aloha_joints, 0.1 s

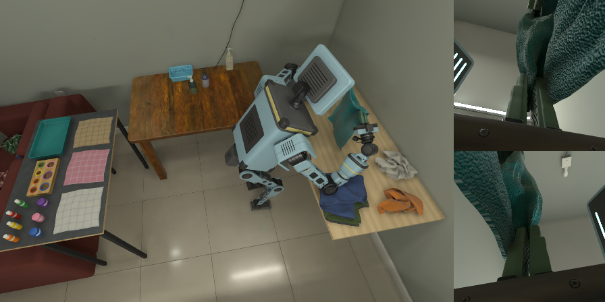R joints 66 19 -8 113 123 -53 -43, 466 -100 1202, 1 89 46, -100 3 -2, 4. L joints 99 53 -66 111 22 37 72, 476 92 1197, 0 -89 46, 100 0 0, 7. Torso joints 376. Base. Camera -370 -883 2207, 5 55 -83, 99 -15 -4
[1.732, 0.927, -1.151, 1.931, 0.390, 0.652, 1.250, 0.06, 1.146, 0.333, -0.141, 1.979, 2.139, -0.922, -0.748, 0.03, 0.376, 0.000, 0.000, 0.000]

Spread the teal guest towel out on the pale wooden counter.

[1.680, 0.908, -1.102, 1.915, 0.335, 0.651, 1.296, 0.06, 1.124, 0.285, -0.114, 1.966, 2.101, -0.960, -0.728, 0.00, 0.388, 0.000, 0.000, 0.001]
